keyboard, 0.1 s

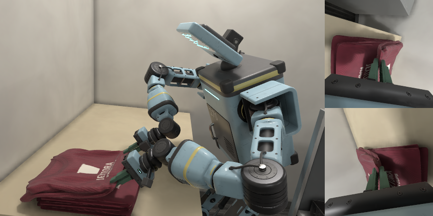R -103 500 893, -78 62 5, 62 78 -5, 6. L -117 503 697, -78 62 5, -62 -78 4, 6. Base. Camera 617, 3 31 95, 100 -9 0

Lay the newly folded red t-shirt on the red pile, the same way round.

R> d7 f8 x2 L> d7 f9 s1 x1
